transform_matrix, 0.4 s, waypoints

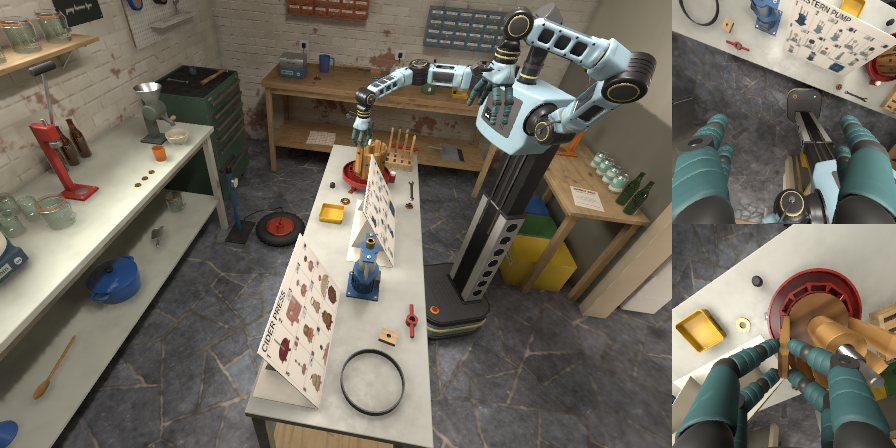R 564 -285 259, -1 1 -100, -75 -66 1, 6, tips 19 -11 131, 19 11 130, -19 10 130, -19 -12 131. L 367 260 645, 0 0 -100, 0 -100 0, 112, tips 19 66 131, 19 -66 131, -19 -66 131, -19 66 131. Base. Camera 1007 1108 1022, -18 -73 -66, -98 20 6
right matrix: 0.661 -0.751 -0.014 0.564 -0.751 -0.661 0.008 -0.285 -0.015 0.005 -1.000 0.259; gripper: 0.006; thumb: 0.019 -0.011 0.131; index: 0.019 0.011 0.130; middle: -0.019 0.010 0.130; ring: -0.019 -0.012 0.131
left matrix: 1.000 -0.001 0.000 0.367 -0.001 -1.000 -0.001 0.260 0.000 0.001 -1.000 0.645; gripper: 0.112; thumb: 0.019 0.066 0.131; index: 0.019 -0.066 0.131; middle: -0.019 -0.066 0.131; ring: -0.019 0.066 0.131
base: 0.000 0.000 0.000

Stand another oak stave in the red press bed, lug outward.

right matrix: 0.661 -0.750 -0.014 0.564 -0.750 -0.661 0.012 -0.287 -0.019 0.002 -1.000 0.258; gripper: 0.000; thumb: 0.019 -0.004 0.128; index: 0.020 -0.001 0.126; middle: -0.018 -0.001 0.126; ring: -0.018 0.001 0.126
left matrix: 1.000 -0.001 -0.001 0.369 -0.001 -1.000 -0.001 0.259 -0.001 0.001 -1.000 0.645
